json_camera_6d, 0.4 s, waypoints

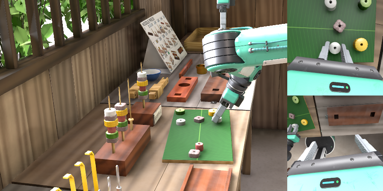R 315 -278 1686, 6 94 32, 17 -33 93, 110. L 259 75 1509, -42 80 42, 29 -32 90, 32. Camera 608, -6 -94 -32
{"right": {"position": [0.315, -0.278, 1.686], "rotation": [-0.983, 0.001, 0.182, 0.172, -0.328, 0.929], "gripper": 0.110}, "left": {"position": [0.259, 0.075, 1.509], "rotation": [-0.857, -0.506, 0.098, 0.292, -0.322, 0.901], "gripper": 0.032}}

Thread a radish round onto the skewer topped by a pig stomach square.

{"right": {"position": [0.315, -0.278, 1.686], "rotation": [-0.983, 0.001, 0.182, 0.172, -0.328, 0.929], "gripper": 0.110}, "left": {"position": [0.224, 0.029, 1.468], "rotation": [-0.858, -0.505, 0.097, 0.291, -0.322, 0.901], "gripper": 0.031}}
